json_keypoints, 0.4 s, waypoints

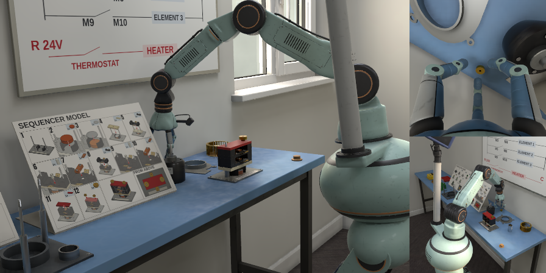R 567 220 74, 11 -4 -99, -10 99 -6, 43, tips 0 -29 147, 25 15 147, -25 15 147. Base. Camera -562 1434 445, 60 -77 -19, -79 -61 -4
{"arm": {"points": [553.7, 225.1, 193.1, 570.5, 188.7, 75.7, 564.1, 250.8, 72.2], "thumb": [0.0, -29.2, 146.6], "index": [25.3, 15.0, 147.0], "middle": [-25.2, 14.9, 146.6]}, "base": [0.0, 0.0, 0.000]}

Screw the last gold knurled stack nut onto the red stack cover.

{"arm": {"points": [588.6, 247.1, 163.6, 618.3, 218.6, 46.6, 592.3, 275.5, 42.9], "index": [25.5, 15.0, 146.9], "middle": [-25.3, 14.9, 146.5]}, "base": [0.0, -0.1, 0.000]}
